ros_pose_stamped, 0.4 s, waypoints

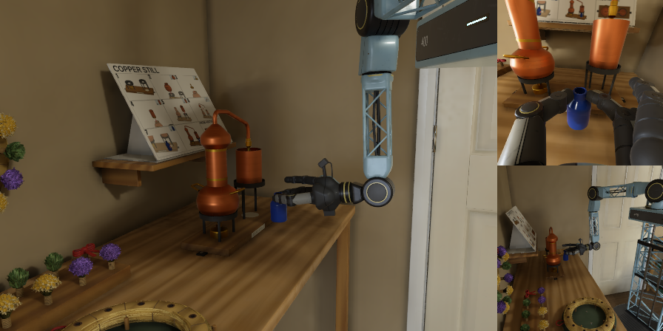R 430 -544 911, 96 -26 -13, -26 -97 0, 19, tips 0 -22 175, 30 95 176, 0 19 176, -30 108 170. Camera 365 659 1227, 13 -97 -18, -99 -13 -2
pose: {position: {x: 0.4298, y: -0.5445, z: 0.9113}, orientation: {x: 0.746, y: -0.099, z: 0.653, w: 0.087}}
gripper: {position: 0.0185}
thumb: {thumb_x: 0.0000, thumb_y: -0.0224, thumb_z: 0.1746}
index: {index_x: 0.0303, index_y: 0.0948, index_z: 0.1760}
middle: {middle_x: 0.0000, middle_y: 0.0194, middle_z: 0.1764}
ring: {ring_x: -0.0303, ring_y: 0.1082, ring_z: 0.1702}

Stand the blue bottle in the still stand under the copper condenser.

pose: {position: {x: 0.4347, y: -0.6141, z: 0.9053}, orientation: {x: 0.748, y: -0.089, z: 0.653, w: 0.082}}
gripper: {position: 0.0037}
thumb: {thumb_x: 0.0000, thumb_y: 0.0008, thumb_z: 0.1641}
middle: {middle_x: 0.0000, middle_y: -0.0150, middle_z: 0.1586}
ring: {ring_x: -0.0303, ring_y: 0.1083, ring_z: 0.1703}
